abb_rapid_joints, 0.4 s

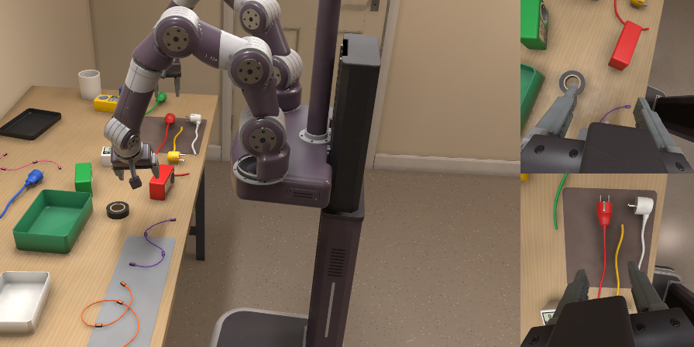R joints 20 27 19 98 -21 31 68, 447 -377 974, 5 -22 -98, -95 -32 2, 57. L joints 8 12 44 102 60 41 -139, 389 107 955, 6 -57 -82, -98 -19 7, 81. Torso joints 737. Base. Camera -70 1387 1766, 9 -85 -51, -99 -14 4
T_ROB_R: MoveAbsJ [20.4,27.0,18.6,97.7,-20.8,31.2,68.2], vmax, fine, tool0;
T_ROB_R: g_MoveTo 57.0;
T_ROB_L: MoveAbsJ [8.2,12.1,43.5,102.3,59.9,41.2,-138.6], vmax, fine, tool0;
T_ROB_L: g_MoveTo 81.0;
Set_torso [737.2];
Set_base [0.0,0.0,0.0];

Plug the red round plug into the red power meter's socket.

T_ROB_R: MoveAbsJ [25.4,37.6,19.9,87.4,-26.4,29.0,78.7], vmax, fine, tool0;
T_ROB_L: MoveAbsJ [-0.9,16.9,51.6,94.2,71.0,43.0,-154.9], vmax, fine, tool0;
Set_base [0.0,0.1,0.0];
